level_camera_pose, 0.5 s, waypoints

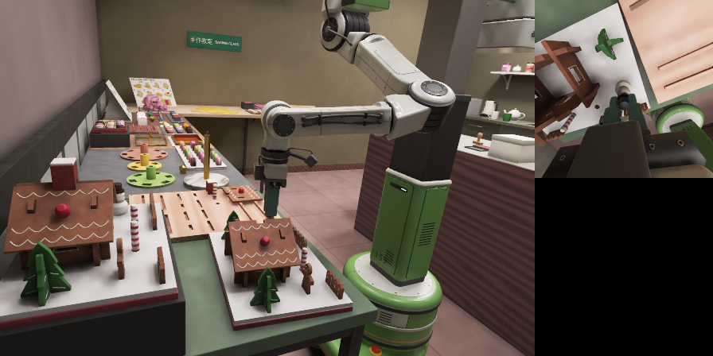R 32 323 751, 0 100 0, -12 0 99, 18. Base. Camera 404, 2 31 95, 100 -7 0
R508581438500600500488500599018 B500500500

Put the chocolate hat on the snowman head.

R508583438500600500488500599016
